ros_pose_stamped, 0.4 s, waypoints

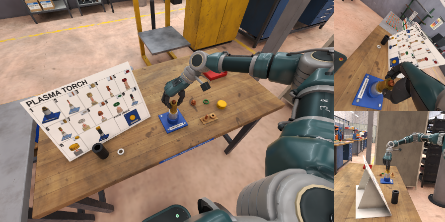R 504 -236 140, -1 -1 -100, 19 98 -1, 25, tips 16 26 124, 24 65 126, 6 66 125, -10 43 56, -22 42 51. Base. Head -24 53. Camera 121 -35 657, 55 -24 -80, -40 -92 0
pose: {position: {x: 0.5041, y: -0.2359, z: 0.1400}, orientation: {x: -0.097, y: -0.995, z: 0.004, w: 0.003}}
gripper: {position: 0.0246}
thumb: {thumb_x: 0.0157, thumb_y: 0.0261, thumb_z: 0.1242}
index: {index_x: 0.0242, index_y: 0.0653, index_z: 0.1257}
middle: {middle_x: 0.0063, middle_y: 0.0661, middle_z: 0.1249}
ring: {ring_x: -0.0100, ring_y: 0.0425, ring_z: 0.0561}
little: {little_x: -0.0217, little_y: 0.0416, little_z: 0.0510}
base: {forward: 0.0000, left: 0.0000, turn_left: 0.000}
head: {pan: -0.413, tilt: 0.918}

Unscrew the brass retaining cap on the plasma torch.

pose: {position: {x: 0.5038, y: -0.2350, z: 0.1401}, orientation: {x: 0.325, y: -0.946, z: 0.004, w: 0.006}}
gripper: {position: 0.0101}
thumb: {thumb_x: 0.0161, thumb_y: 0.0429, thumb_z: 0.1198}
index: {index_x: 0.0224, index_y: 0.0545, index_z: 0.1227}
middle: {middle_x: 0.0060, middle_y: 0.0592, middle_z: 0.1220}
ring: {ring_x: -0.0101, ring_y: 0.0427, ring_z: 0.0558}
little: {little_x: -0.0211, little_y: 0.0408, little_z: 0.0516}
base: {forward: 0.0000, left: -0.0001, turn_left: 0.000}
